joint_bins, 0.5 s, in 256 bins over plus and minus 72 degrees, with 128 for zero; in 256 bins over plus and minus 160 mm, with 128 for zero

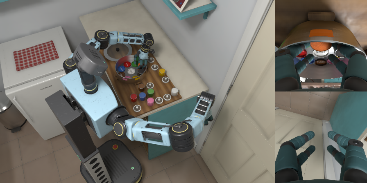R joints -35 122 21 101 -69 63 113, 482 -379 149, 10 0 -99, 0 100 0, 26, tips 19 -21 131, 19 21 131, -19 21 131, -19 -21 131. L joints 89 27 -106 60 -77 95 -74, 524 225 68, -32 9 -94, -26 -96 0, 42, tips 19 28 131, 19 -30 131, -19 -25 130, -19 25 130. Torso joints 752. Base. Camera -180 -681 1337, 35 47 -81, 77 -64 -4

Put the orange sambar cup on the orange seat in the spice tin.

128 128 128 128 128 128 128 60 128 128 128 128 128 128 128 128 128 128 128 128 133 131 129 134 129 132 131 115 128 133 128 128 122 129 128 124 127 128 132 127 128 128 128 128
